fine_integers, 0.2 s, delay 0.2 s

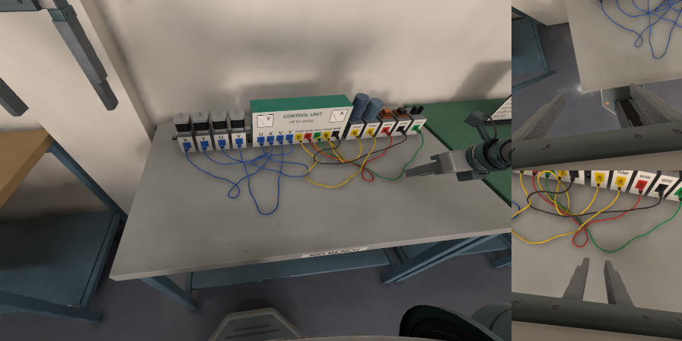R 472 -538 127, 50 0 -87, 0 -100 0, 30. L 455 255 423, 0 0 -100, 0 -100 0, 128. Base. Camera 131 -10 595, 65 -8 -75, -12 -99 0
47156,-53797,12653,-30336,-68,-8091,2978,45528,25532,42310,31409,-12,-36,12800,0,0,0

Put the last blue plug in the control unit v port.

done
